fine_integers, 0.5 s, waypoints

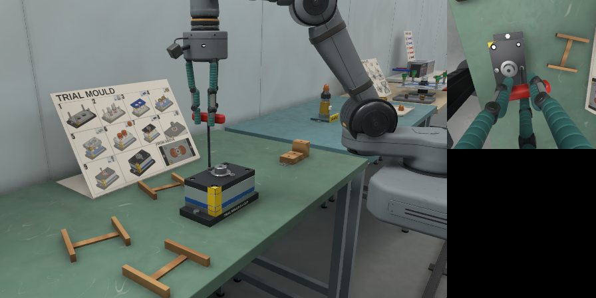R 505 289 222, -1 0 -100, 80 60 0, 29. Base. Camera -65 922 411, 60 -74 -30, -77 -63 -1
50464,28872,22175,-13988,-28047,-8,2937,0,0,0

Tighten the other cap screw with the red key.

50839,28693,22158,-26582,-16914,50,2033,1,-3,0
